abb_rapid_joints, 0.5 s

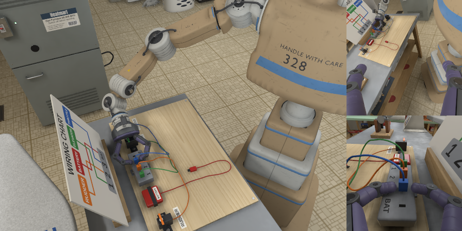R joints 52 55 -73 47 -17 59 138, 524 -391 33, 55 78 -30, 81 -58 0, 21, tips 0 -20 130, 0 18 130. L joints 69 70 -28 138 -64 38 164, 274 168 291, 3 -81 -58, -95 15 -26, 126, tips 0 75 146, 0 -74 147. Torso joints 442. Base. Camera 885 -14 779, -58 -37 -72, -52 86 -2
T_ROB_R: MoveAbsJ [51.6,55.4,-73.3,46.8,-16.5,59.1,138.2], vmax, fine, tool0;
T_ROB_R: g_MoveTo 21.4;
T_ROB_R: Set_thumb [0.0,-20.1,129.7];
T_ROB_R: Set_index [0.0,17.9,130.2];
T_ROB_L: MoveAbsJ [68.7,69.7,-27.6,137.7,-63.6,37.7,163.5], vmax, fine, tool0;
T_ROB_L: g_MoveTo 126.1;
T_ROB_L: Set_thumb [0.0,74.6,146.0];
T_ROB_L: Set_index [0.0,-74.1,146.5];
Set_torso [442.1];
Set_base [0.0,0.0,0.0];

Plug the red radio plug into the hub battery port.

T_ROB_R: MoveAbsJ [53.1,57.5,-75.1,47.7,-17.7,60.4,137.5], vmax, fine, tool0;
T_ROB_R: g_MoveTo 24.1;
T_ROB_R: Set_thumb [0.0,-20.2,129.7];
T_ROB_R: Set_index [0.0,20.5,130.1];
T_ROB_L: MoveAbsJ [68.7,69.8,-27.6,137.8,-63.6,37.7,163.5], vmax, fine, tool0;
Set_base [-0.1,-0.2,0.0];
